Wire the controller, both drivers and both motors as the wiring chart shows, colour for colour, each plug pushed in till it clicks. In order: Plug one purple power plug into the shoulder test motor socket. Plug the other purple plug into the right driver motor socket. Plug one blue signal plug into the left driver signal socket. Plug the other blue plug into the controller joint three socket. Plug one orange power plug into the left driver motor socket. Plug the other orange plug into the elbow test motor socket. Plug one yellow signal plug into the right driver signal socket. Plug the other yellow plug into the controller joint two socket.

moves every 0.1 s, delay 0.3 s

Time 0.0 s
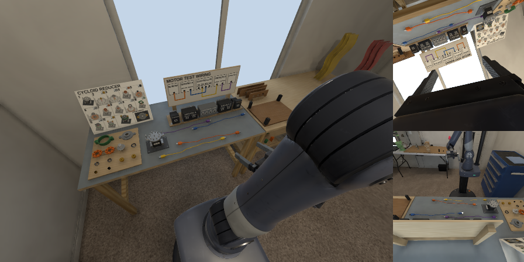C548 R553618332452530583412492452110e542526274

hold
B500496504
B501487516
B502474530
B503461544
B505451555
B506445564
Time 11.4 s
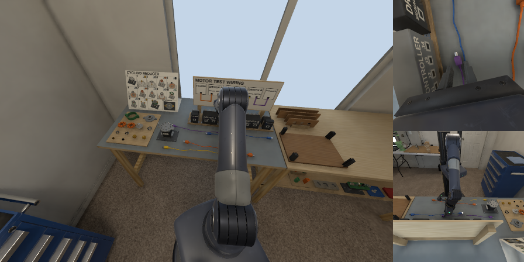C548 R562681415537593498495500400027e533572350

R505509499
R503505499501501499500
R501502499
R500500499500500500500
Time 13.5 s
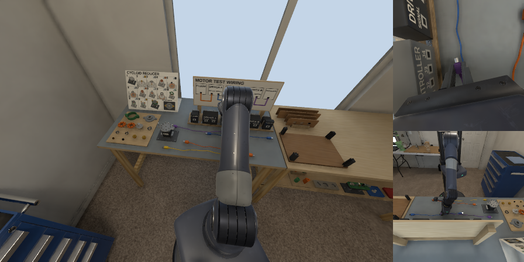C548 R568680412538593503507500400017e536569347

R531499474500481499500
R531499475500481499500
R530499480500482499500
R531498485500482500500
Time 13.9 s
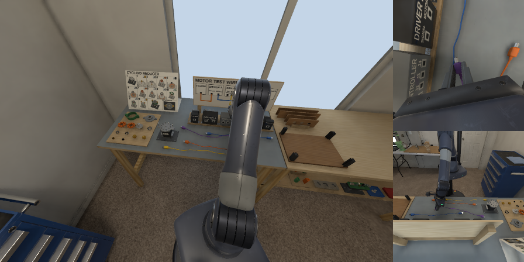C548 R579676402535593513534501406017e543558339

R533498492500482500500
R534498498500482499500
R533499505500481499500
R535498511500480499500
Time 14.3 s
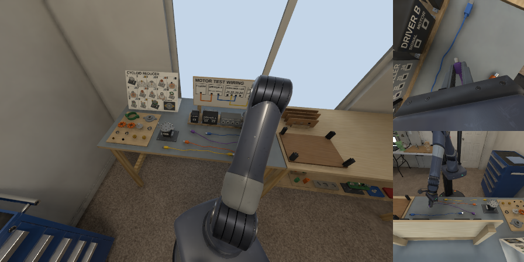C548 R592676393530593523559501419017e552554332

R536498515500481499500
R535497516500481499500
R535497517500481499500
R534498517500481500500
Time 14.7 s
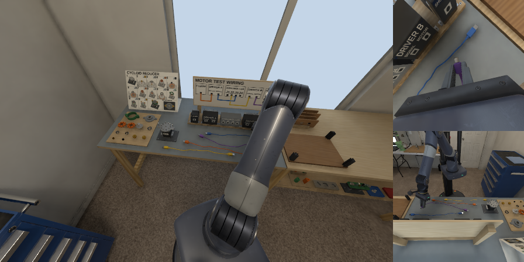C548 R607676395522593530579501439017e563557329

R528503519500481500500
R521507520500482499500
R512509519501487499500
R505509517501491499500
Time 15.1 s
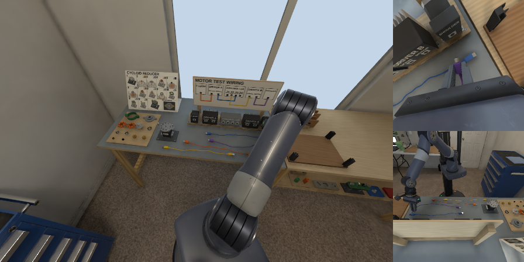C548 R623675402513593535593501463017e573566330

R501505511
R500501505500499500500
R499498501
R499499500
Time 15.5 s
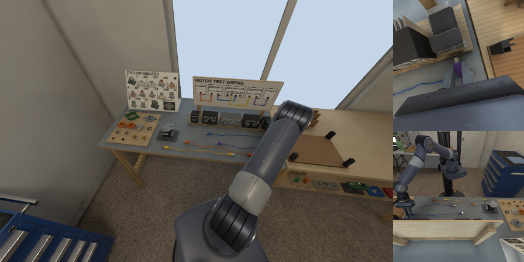C548 R629679410506593537599500484017e579578334

hold
hold
hold
hold
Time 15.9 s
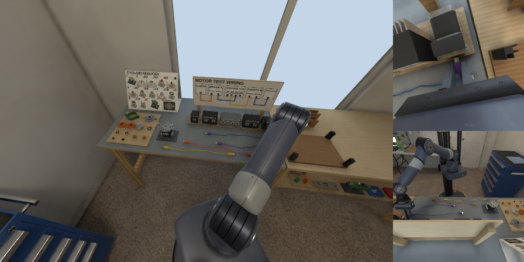C548 R629680412505593537599500485017e579580335

hold
R499499499
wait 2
R499499500
R499501502
R498502504
R499501505
R500499505501499500500
R500499505
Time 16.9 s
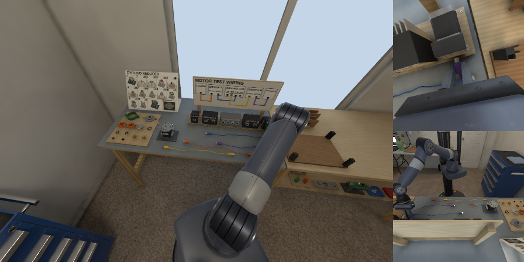C548 R629680412505593537599500484017e579580335

R500499505
R500500506
R500500507
R500500508
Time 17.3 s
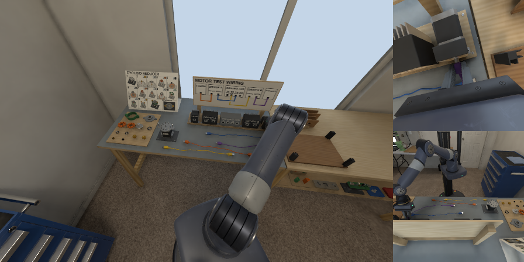C548 R629680415505593538599501485017e579582336

R500500509
R501500511
R501500512
R500500509
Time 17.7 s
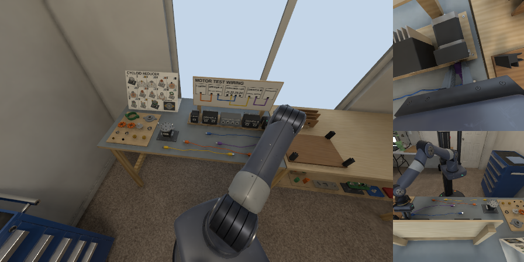C548 R630680416505593537599501485017e579584338

R500500507
R500500504
R499500502
R499500500
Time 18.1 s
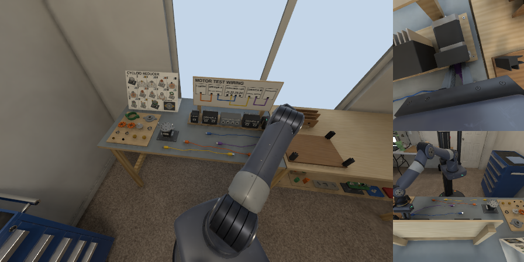C548 R630680417505593536599501485017e579586339

R499500499
hold
hold
R499500499500500500510
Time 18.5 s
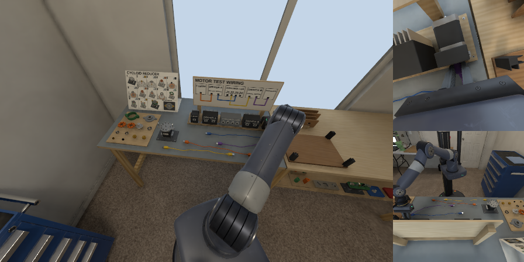C548 R630680417505593537599500485017e579585337

hold
R499499500
hold
R499497498
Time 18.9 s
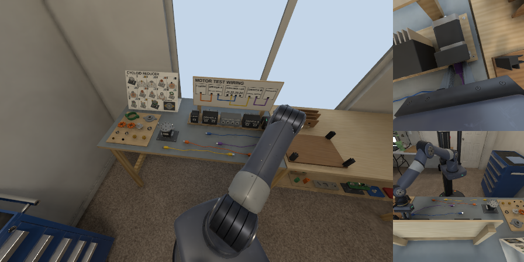C548 R630681416505593538599500485026e579584337

R499492496
R499485494500497500500
R496479491501491500500
R490478488501485500500
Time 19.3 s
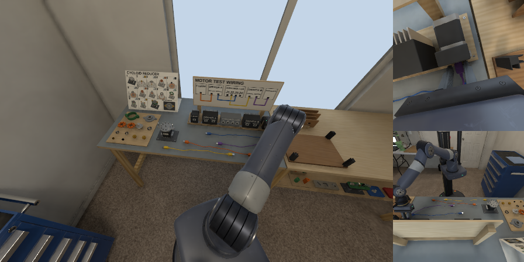C548 R629680416505593538599501485027e579584337

R481484487501483500500
R472491487501482500503
R466497488501482500500
R462500488500481500500
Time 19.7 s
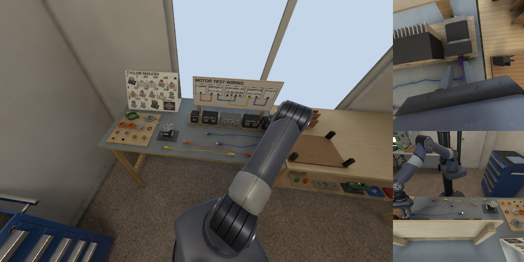C548 R627672412499592539600501501027e578577334

R461501487500481500500
R462501487501482500500
R462501487501482500500
R461502486501482500500
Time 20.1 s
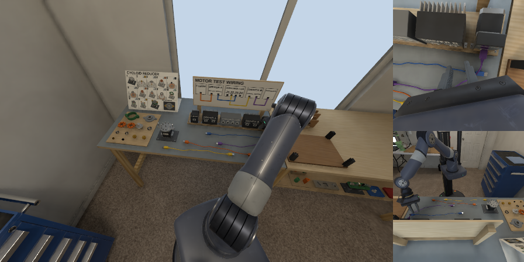C548 R611671408488592538596501529030e574569331

R462501486501482500500
R462501487501482500503
R461501486500482500500
R461501487501482500500
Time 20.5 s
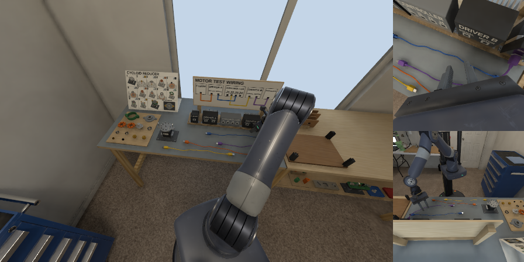C548 R595672403478591535584500554030e569563330

R462501487501482500500
R463501486501482500500
R462502486500481501500
R463502487500482501503
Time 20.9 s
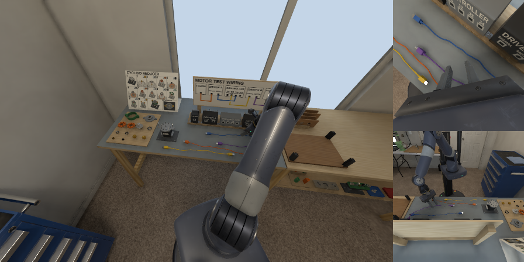C548 R578672398469591529567498575033e563558330

R463503487501482500500
R466505488501482500500
R470510491501482500500
R477513493501484500500
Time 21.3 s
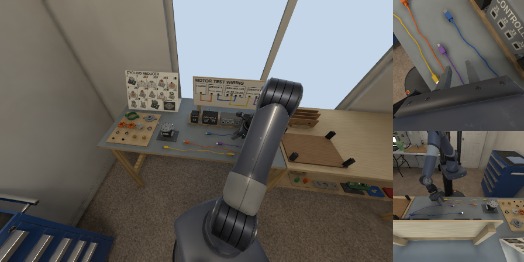C548 R561673392462590520543498590036e558556331

R486512496500489500500
R492508499500494500500
R497504499500497500500
R499501499
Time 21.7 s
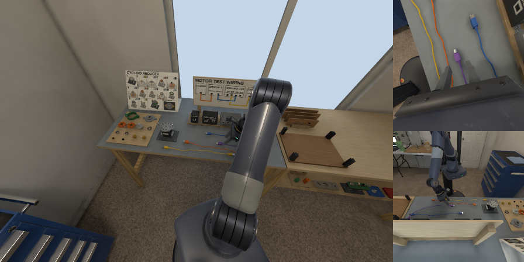C548 R549678389458590511519497598036e553557334

hold
hold
R498502500
R495506501501500501500
R492512501
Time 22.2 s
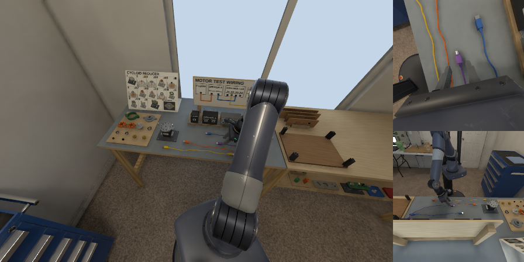C548 R548680389458590509515497599036e552559336

R491515501500499500500
R492515501
R494512501
R495509501
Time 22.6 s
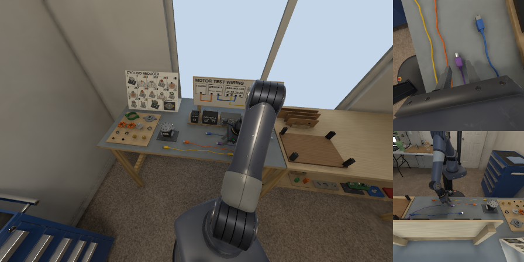C548 R545684390457590510515496599036e552560338

R497505501
hold
hold
R500499499500500500464
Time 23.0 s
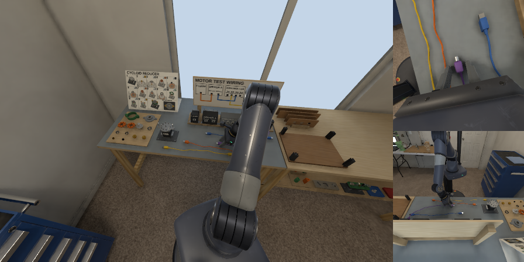C548 R543688390457590509514496599036e551564341

hold
hold
hold
hold
hold
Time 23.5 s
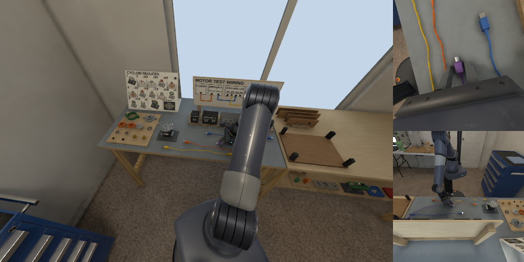C548 R543689390457590509514497599026e551565341

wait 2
R500494499500501500500
R502487500500503500500
R508480501500509501500
R513476503500514501500
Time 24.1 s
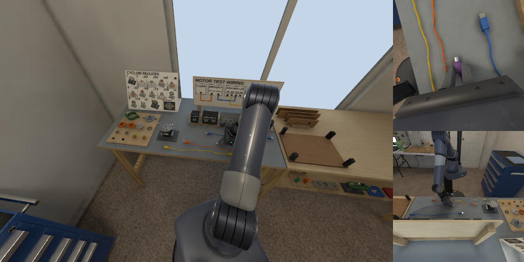C548 R543689390457590509514497599017e551565341

R517478504500517500500
R520481505500518500500
R523486506500518501500
R525490507500517501500
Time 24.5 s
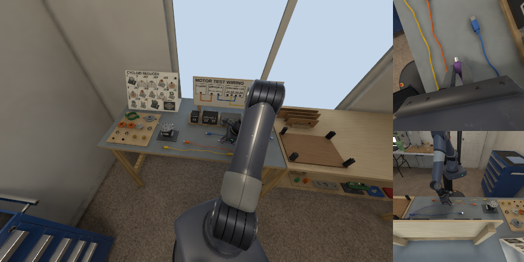C548 R546681391458589515527497596017e551559337

R527495508500518500500
R529498508500518500500
R529499508500518500500
R530500508500518500500
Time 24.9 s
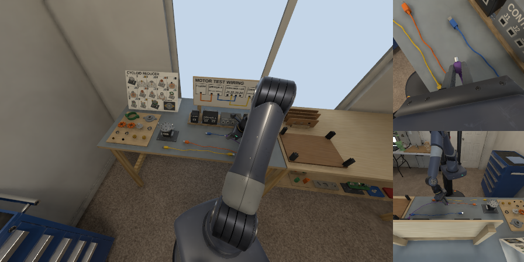C548 R556675394463589525552497586017e554555332

R530500508500518500500
R531500508500518501500
R530500508500518501500
R530500508500518500500
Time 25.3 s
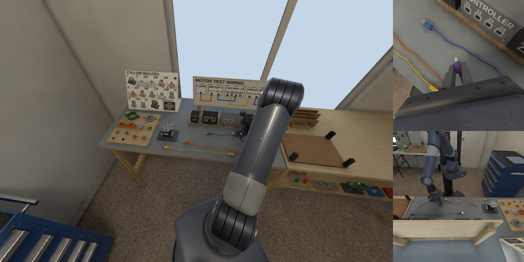C548 R569675397471589534573498568017e559556331

R530500508500518500500
R530499507500518500500
R530499507500517500500
R530500508500518500500
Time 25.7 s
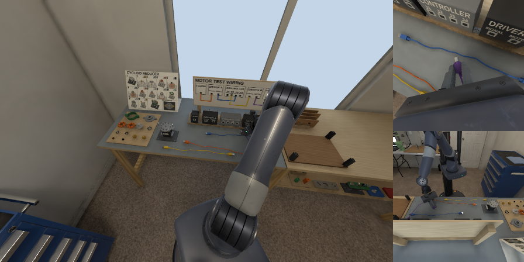C548 R582675401481589541589499546017e563558330

R530501508500518500500
R528501508500518500500
R523505511500518500500
R517509514500517501500
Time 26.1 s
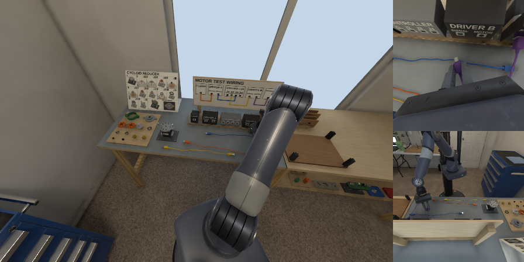C548 R596676404492589544598499520017e566561330

R509509516500513500500
R503507514500509500500
R501504510500505500500
R501501505
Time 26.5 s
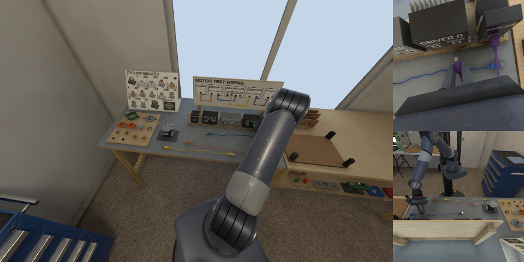C548 R606678409503590544600500493017e569566333

R500499501
R499499500
hold
hold
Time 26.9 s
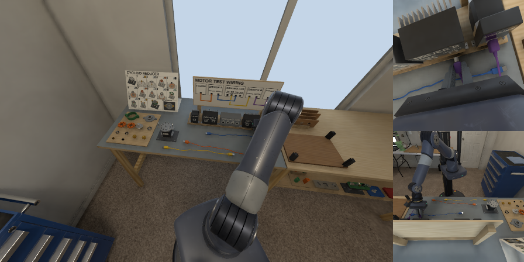C548 R608681414507590544599500484017e568570336

hold
R499499501
R499498504
R499498505
R500498505500500501500
R500499505
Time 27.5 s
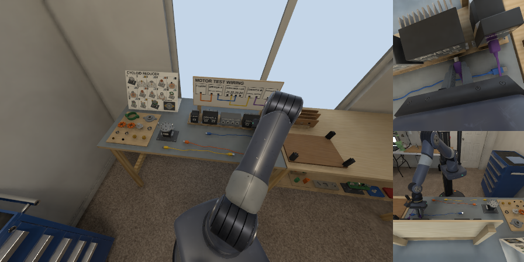C548 R608680414507590544599500485017e568570336

R501499505
R500499505
R500499505
R500499506
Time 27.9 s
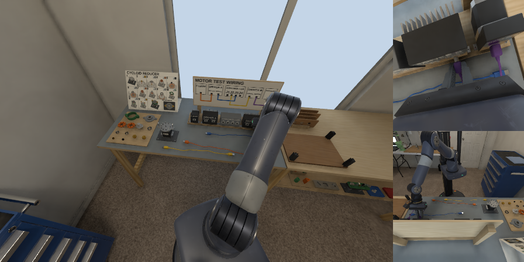C548 R608680417506590544599501484017e568571337

R500499508
R500499508
R500499510
R500499511
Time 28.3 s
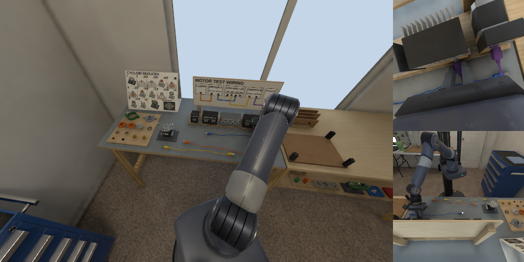C548 R608680418506590543599501484017e568573339

R500499511
R500499505
R499499503
R499499500
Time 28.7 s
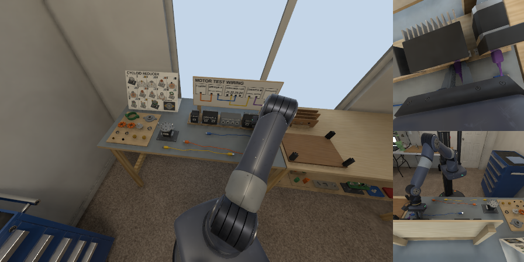C548 R608680420506591542599501484017e568574340

R499499498
R498499497
hold
hold
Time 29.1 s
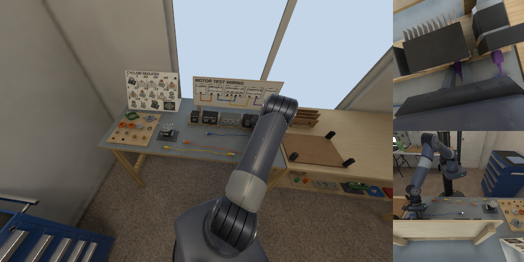C548 R608680420507590543599500484017e568574339

R499499499500500500500
hold
hold
hold
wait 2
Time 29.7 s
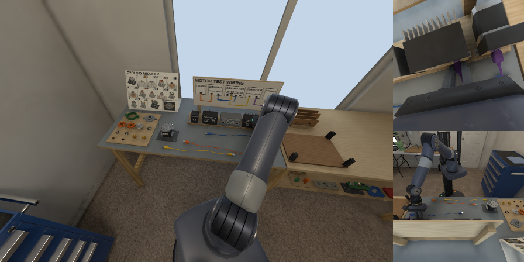C548 R608680420507590544599500484017e568573339

hold
hold
R500499499500500500511
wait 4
R499495497500499500500
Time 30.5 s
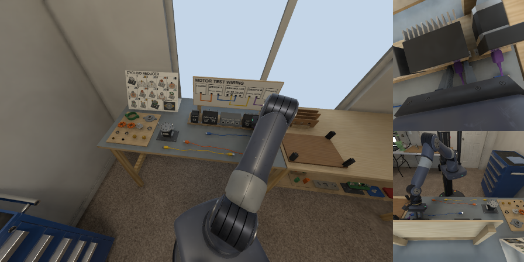C548 R608680420507590544599500484028e568573339

R498489493500498500500
R495481489500494500500
R492477487500487500500
R486479489500483500500
R477488492499482500500
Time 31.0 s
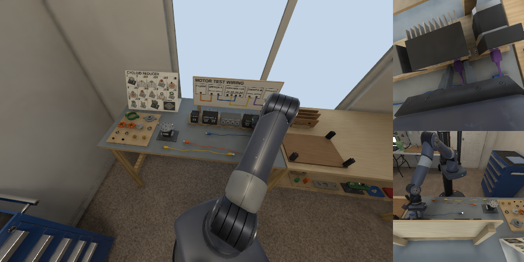C548 R608678418506590544599500485028e568571337

R470495495499481499500
R466498497500481499500
R464500498500482500500
R464501498500482500500
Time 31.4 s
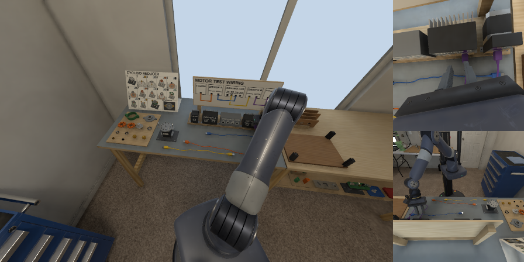C548 R602670414496590544600500508028e566564334

R464502498500481500500
R464501498500481500503
R463501497500481500500
R464501497500482500500
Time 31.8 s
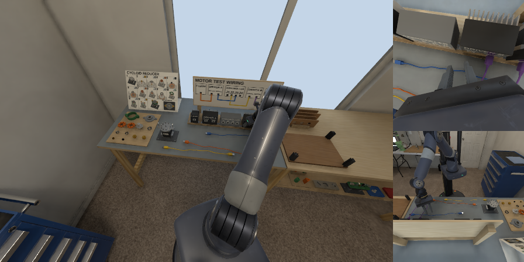C548 R586670414485590541593500536028e562562334

R464501497499482500500
R464501497499481500500
R463501497500481500500
R464501497500482500500
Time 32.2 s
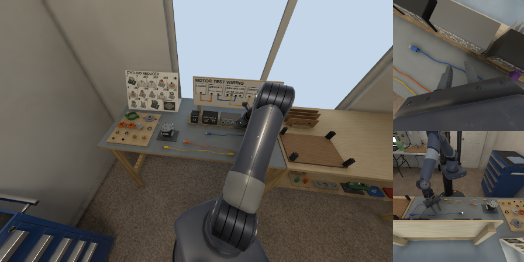C548 R571671414474590535579500561031e557561336

R464501496500481500500
R465501496500481500500
R465503497500481500500
R467504497500482500500
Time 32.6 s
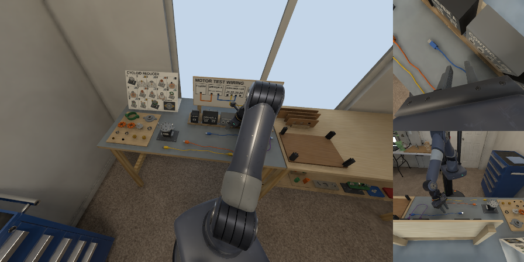C548 R555672413466590525559500580031e551562339

R470508497500482500500
R475512497500482500500
R481514498500486500500
R489510499500491500500
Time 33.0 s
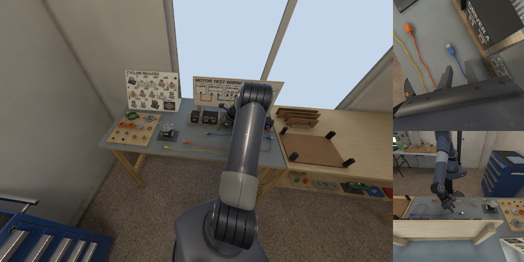C548 R540673412460591514534500594031e545564342

R495506498500495500500
hold
hold
hold
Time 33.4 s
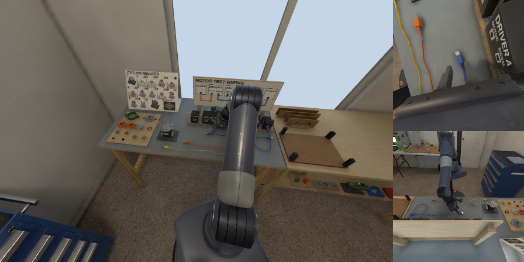C548 R532679412458591505513500599031e542569346

hold
hold
R501499500
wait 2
R499503500
R497508500500499500500
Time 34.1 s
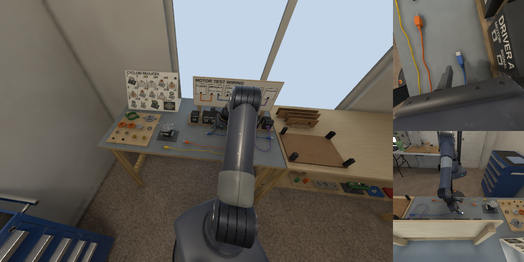C548 R531679412458591505512500599031e542569347

R494513501
R492516502
R492516502
R494513501
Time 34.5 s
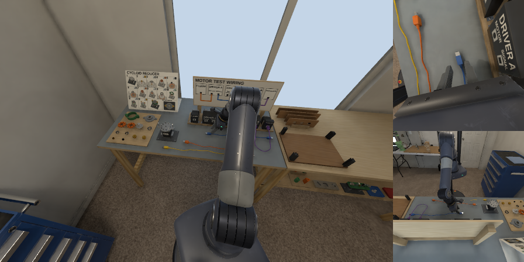C548 R531681412458591504512500599031e541571348

R496509500
R497505499
hold
hold
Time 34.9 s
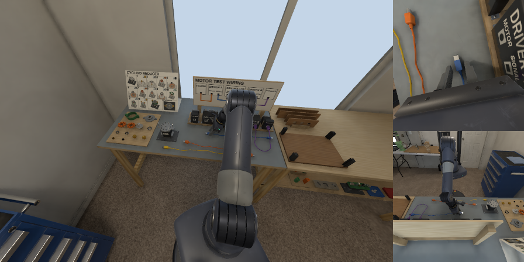C548 R528688413458591504511500599031e540576350

R500499499501500500469
hold
R500499500500500500500
hold
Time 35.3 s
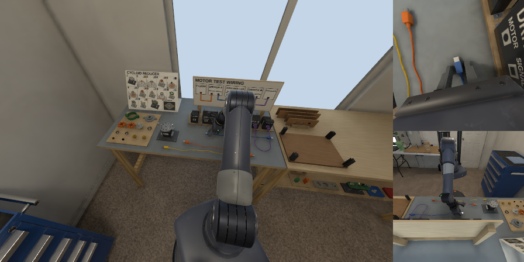C548 R527690413458591504511500599031e540576351

hold
hold
hold
hold
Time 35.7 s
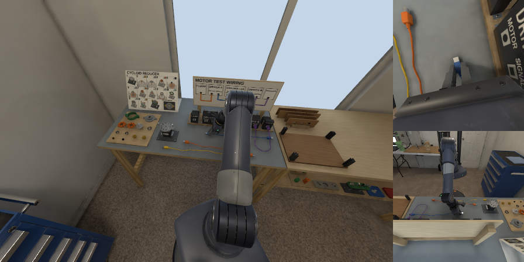C548 R527690414458591505511500599014e540576351

R500493498
R498485498500502500500
R492474497500509500500
R485467496500515500500
R477470494500517500500
R470479494500518501500
